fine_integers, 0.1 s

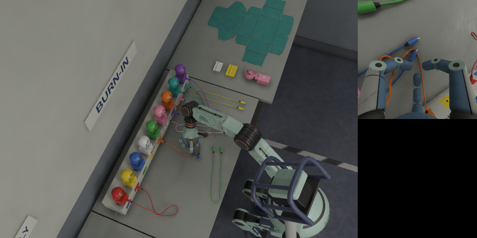R 538 -14 41, -20 50 -84, 58 75 31, 23, tips 0 -20 132, 17 10 133, -17 9 132. Base. Camera 211 709 1868, 22 -42 -88, -92 -40 -4
53781,-1437,4065,-7777,-26100,-6264,2314,0,-1964,13232,1706,965,13262,-1708,936,13225,0,0,0

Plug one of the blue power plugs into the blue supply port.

53681,-1840,2907,-8233,-25135,-6548,2302,0,-1902,13257,1702,953,13269,-1702,924,13232,26,-1,-6
